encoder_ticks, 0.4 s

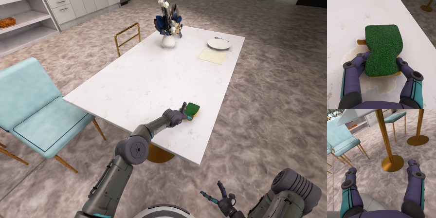R joints 98 42 -9 135 -72 86 67, 237 -180 630, 78 55 -30, 50 -83 -23, 83, tips 0 -50 96, 8 49 97, -8 49 97. L joints 99 -8 47 39 128 17 -86, 552 -65 739, 67 -48 -57, -58 -81 0, 40, tips 0 30 96, 8 -22 97, -8 -21 97. Torso joints 90. Camera 58 8 1327, 66 7 -75, 10 -99 0
3162,2522,1950,3581,1232,3031,2809,83,0,-50,96,8,49,97,-8,49,97,3174,1951,2586,2490,3505,2241,1075,40,0,30,96,8,-22,97,-8,-21,97,90

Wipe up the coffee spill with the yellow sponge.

3162,2521,1951,3581,1233,3030,2809,83,0,-50,96,8,49,97,-8,49,97,3111,2061,2744,2437,3517,2311,848,17,0,14,94,8,-11,95,-8,-11,95,90
